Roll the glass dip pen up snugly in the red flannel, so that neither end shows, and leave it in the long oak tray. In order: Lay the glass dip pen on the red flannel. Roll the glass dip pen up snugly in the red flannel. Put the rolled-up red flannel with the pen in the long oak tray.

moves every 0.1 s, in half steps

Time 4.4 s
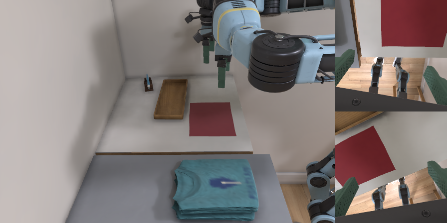C533 R532611513500600500530500595110e598575549 L538608457500600500529500596110e549560381

hold
B501502504
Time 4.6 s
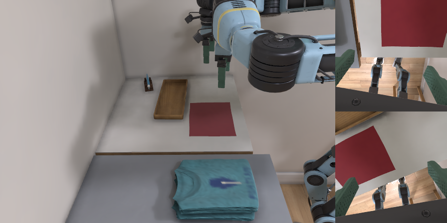C533 R532611513500600500530500595110e598575549 L538608457500600500528500596110e549560381

B504506515
B509513530
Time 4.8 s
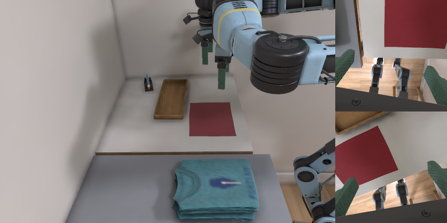C533 R529611509500600500527500596110e595575547 L537608453500600500526500597110e549560379

B513519544
B516525556
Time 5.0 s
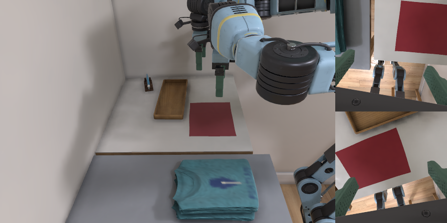C533 R520611495500600500520500598110e585575540 L532608440500600500519500598110e550560369

B518529565
B519531570
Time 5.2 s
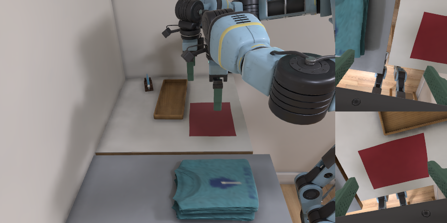C533 R510611476500600500510500600110e571575528 L527608422500600500509500600110e552560354

B519532573
B519532572
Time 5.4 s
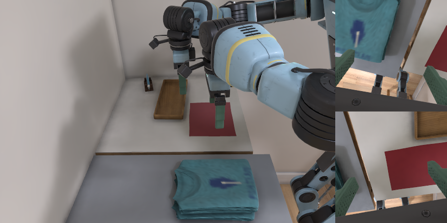C533 R503611459500600500502500600110e556575512 L525608407500600500500500600110e557560337

B518530567
B516526559
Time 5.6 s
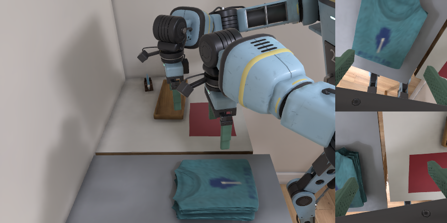C533 R495611432500600500489500599110e544575495 L524608383500600500488500599110e563560322

B513521549
B510515536
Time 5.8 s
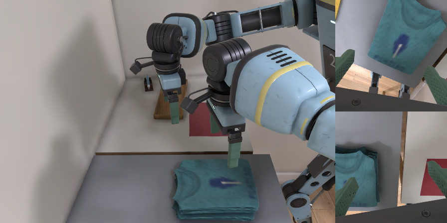C533 R493611420500600500483500599110e536575482 L524608373500600500482500598110e568560311

B506509522
hold
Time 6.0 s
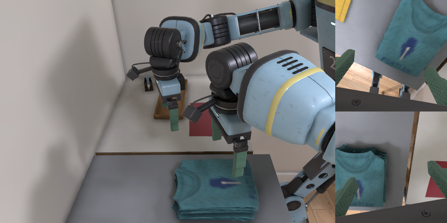C533 R492611412500600500479500598110e532575476 L525608366500600500478500598110e571560305

hold
hold
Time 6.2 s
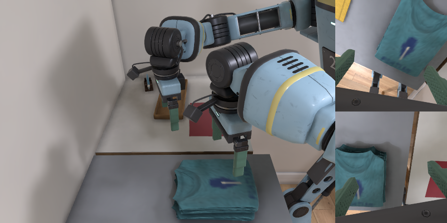C533 R492611413500600500480500598110e532575476 L525608367500600500478500598110e572560305

hold
hold
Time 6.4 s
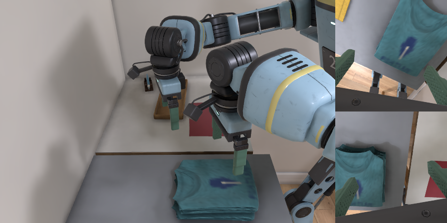C533 R492611413500600500480500598110e532575476 L525608367500600500478500598110e571560306

hold
hold
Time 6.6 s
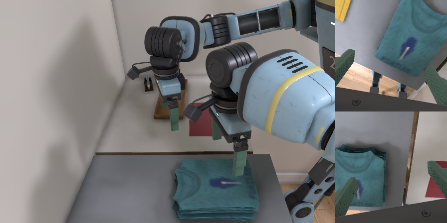C533 R492611413500600500480500598110e532575476 L525608367500600500478500598110e571560306

hold
R494508530500510504460e500494536
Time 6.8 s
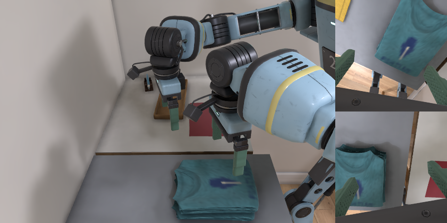C533 R492611413500600500480500598110e532575476 L525608367500600500478500598110e571560306

R488516563499522508460e505496570
R482522589497532510460
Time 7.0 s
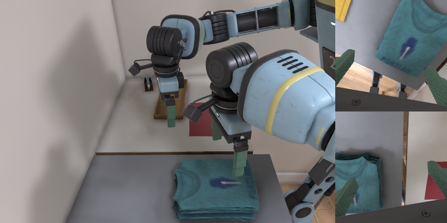C533 R491613421496600500490500600110e533574483 L525608367500600500478500598110e571560305

R479526604497536512500
R480530612497538512500
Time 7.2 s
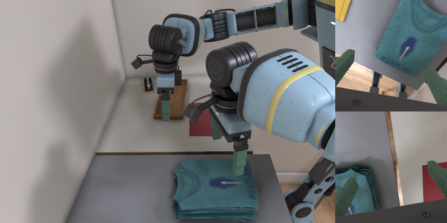C533 R488616433491600499504501600110e535576493 L525608367500600500478500598110e572560306

R478528614497540512500
R478528616497540512460
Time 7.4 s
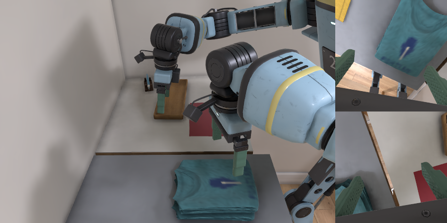C533 R486619445486599500519503598085e538578504 L525608367500600500478500598110e572560305

R478528616497540514460
R478526616499540514460
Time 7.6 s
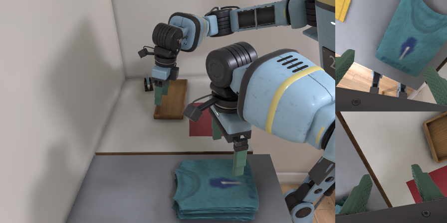C533 R484622458481598501534506594056e543579513 L525608367500600500478500598110e572560305

R478528616499540514469
R478528614497540514500e546512561
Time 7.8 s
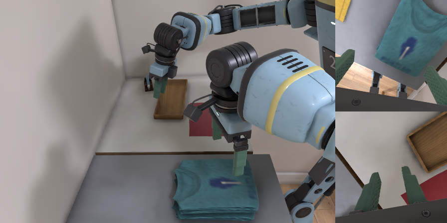C533 R481625471476597504547508588032e548579521 L525608367500600500478500598110e572560305

R478528616497540514500e546512555
R478528618497540514500
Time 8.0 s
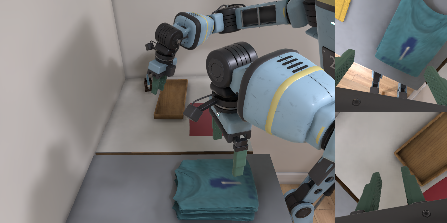C533 R479628483472596507559512580032e553581527 L525608367500600500478500598110e572560305

R478528618497540514500
R478528616497538514500
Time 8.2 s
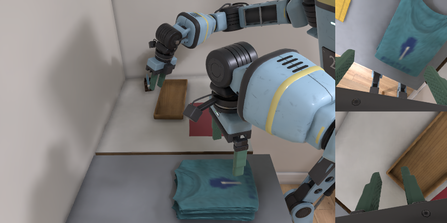C533 R477631496468594510570516570032e557581532 L525608367500600500478500598110e571560305

R478528616499540514500
R480528618499540514500
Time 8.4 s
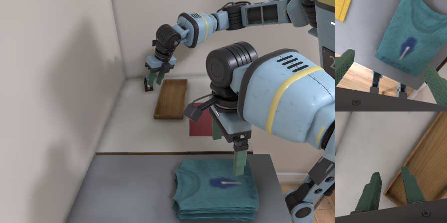C533 R474634509465593515579521558032e561580535 L525608367500600500478500598110e571560305

R480528618497540514500
R480528618497540514500
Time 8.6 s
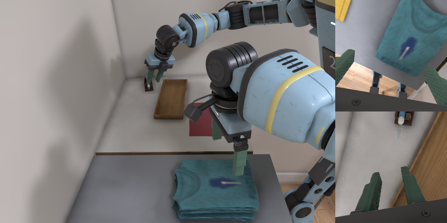C533 R472637522463591519585526546032e564580538 L525608367500600500478500598110e571560305

R480526616499540514500
R480526614499538514500
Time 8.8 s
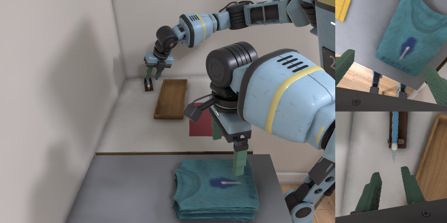C533 R470640534461589524590530532032e565581539 L525608367500600500478500598110e571560305

R481524606497536512500
R484520589499530510500
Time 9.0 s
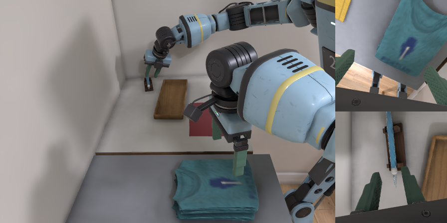C533 R468643546461588528592534520032e565582538 L525608367500600500478500598110e571560305

R489516567499524508500
R494510536
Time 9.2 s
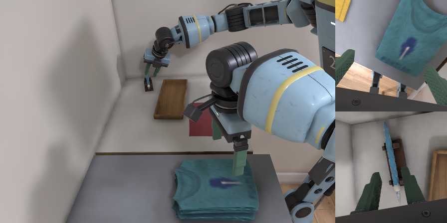C533 R467644552461587530592537513032e565583537 L525608367500600500478500598110e571560305

R499502510500504502500
hold
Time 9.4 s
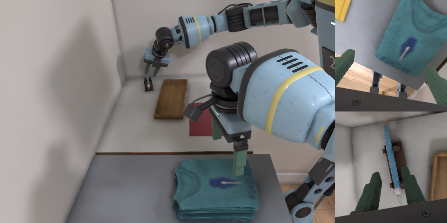C533 R467644552461587530592537512032e565583537 L525608367500600500478500598110e571560305

hold
R493522509
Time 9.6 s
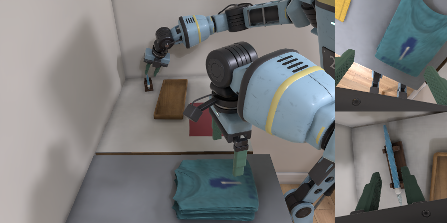C533 R467644553461587531592537512032e565583537 L525608367500600500478500598110e571560305

R485544517500502500500
R483550513
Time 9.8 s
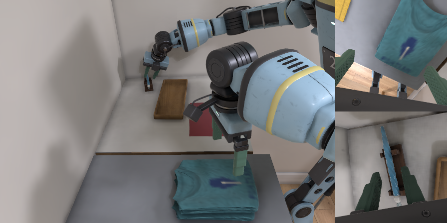C533 R466649554461587531592537512032e562585535 L525608367500600500478500598110e571560306

R484540507
R488530503
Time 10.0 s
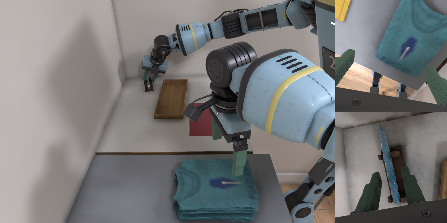C533 R464654555461587531592537511032e560587532 L525608367500600500478500598110e571560306

R492520499
R496510498
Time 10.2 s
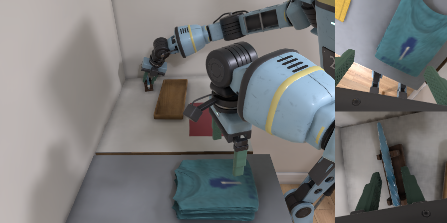C533 R463656555461587531592537511032e559588529 L525608367500600500478500598110e571560306

hold
R500502502500500500495
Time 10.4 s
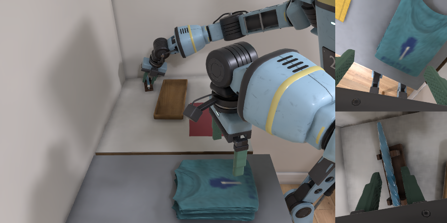C533 R463656555461587531592537511032e558589529 L525608367500600500478500598110e571560306

hold
R500502500500500500495
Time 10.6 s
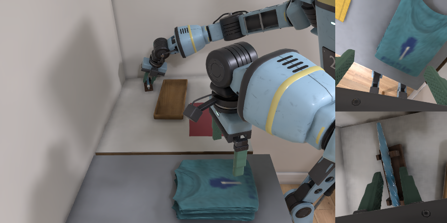C533 R463656555461587531592537511022e558589529 L525608367500600500478500598110e571560306

hold
R500500500500500500495
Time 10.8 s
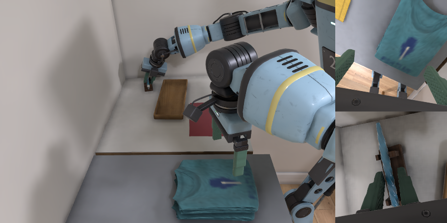C533 R463656555461587531592537511017e558589529 L525608367500600500478500598110e571560306

hold
R500500500500500500495
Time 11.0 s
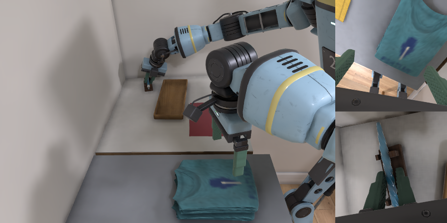C533 R463656555461587531592537511013e558589529 L525608367500600500478500598110e571560306

hold
R500500500500500500497
hold
R500500500500500500497
R500500500500500500497
R500500500500500500497
R500500500500500500497
R500500500500500500497
